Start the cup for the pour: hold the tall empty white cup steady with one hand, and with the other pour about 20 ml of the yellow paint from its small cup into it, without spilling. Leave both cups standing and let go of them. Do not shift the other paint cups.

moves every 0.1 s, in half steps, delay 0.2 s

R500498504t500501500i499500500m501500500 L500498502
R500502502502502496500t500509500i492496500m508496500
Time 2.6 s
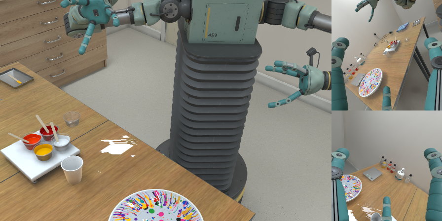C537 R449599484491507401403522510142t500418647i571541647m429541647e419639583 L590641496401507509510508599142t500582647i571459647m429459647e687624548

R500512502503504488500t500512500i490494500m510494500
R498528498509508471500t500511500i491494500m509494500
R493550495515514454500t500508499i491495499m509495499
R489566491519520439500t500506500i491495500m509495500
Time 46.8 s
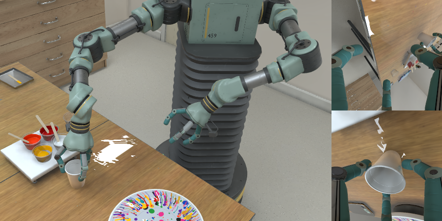C537 R435715461489596475599512503068t500458647i536521647m463521647e436644545 L517703498433573487480466408099t500558647i550471647m450471647e618627515

hold
hold
Rt500498500
Rm500501500
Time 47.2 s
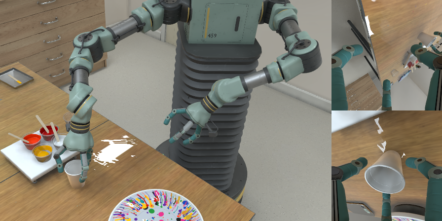C537 R435715461489596475599512503084t500450647i543525647m456525647e436644545 L517703498433573487480466408099t500558647i550471647m450471647e618627515

hold
R502494504
R503490506
R503482508
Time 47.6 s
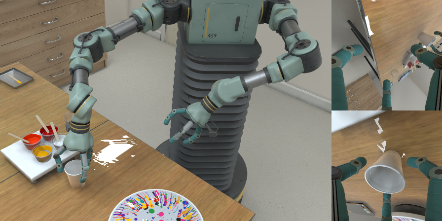C537 R435714461489596475599512503085t500449647i543525647m456525647e436644545 L516703498433573487480466408099t500558647i550471647m450471647e618627515

R505468509
R508454513
R508438517
R510426521
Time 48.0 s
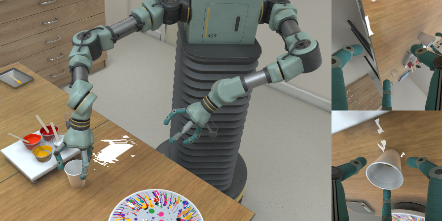C537 R436709462489596475599512503085t500449647i543525647m456525647e434642546 L516703498433573487480466408099t500558647i550471647m450471647e618627515

R511416523i501500500
R511418523
R508434517
R508456513
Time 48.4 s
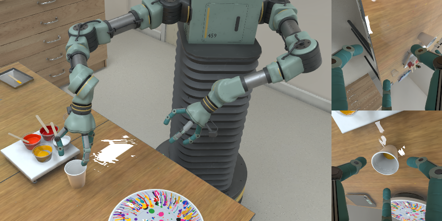C537 R437696466489596475599513503085t500449647i544525647m456525647e431635550 L516703498433573487480466408099t500558647i550471647m450471647e618627515

R505478508
hold
hold
R502496502
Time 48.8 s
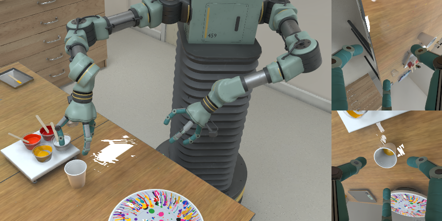C537 R438690467489596475599512503085t500449647i544525647m456525647e430633551 L517703498433573487480466408099t500558647i550471647m450471647e618627515

hold
hold
hold
hold
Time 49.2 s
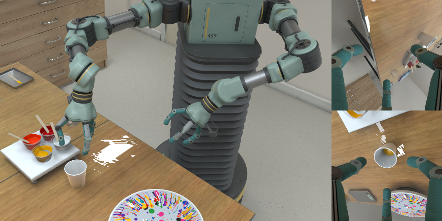C537 R438690467489596475599512503085t500449647i544525647m456525647e430633551 L516703498433573487480466408099t500558647i550471647m450471647e618627515

hold
hold
hold
hold
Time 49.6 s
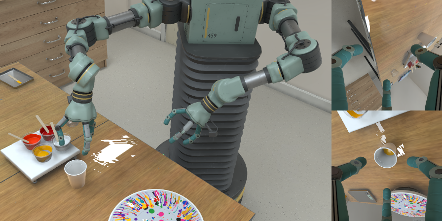C537 R438690467489596475599512503085t500449647i544525647m456525647e430633551 L516703498433573487480466408099t500558647i550471647m450471647e618627515

hold
hold
hold
hold
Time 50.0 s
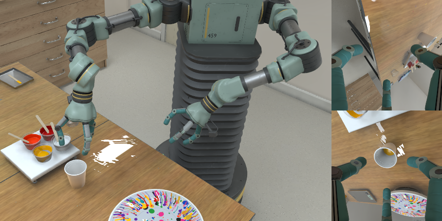C537 R438690467489596475599512503085t500449647i544525647m456525647e430633551 L516703498433573487480466408099t500558647i550471647m450471647e618627515

hold
hold
hold
hold
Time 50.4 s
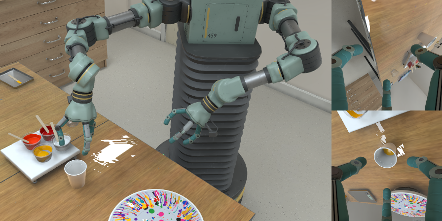C537 R438690467489596475599512503085t500449647i544525647m456525647e430633551 L516703498433573487480466408099t500558647i550471647m450471647e618627515

done
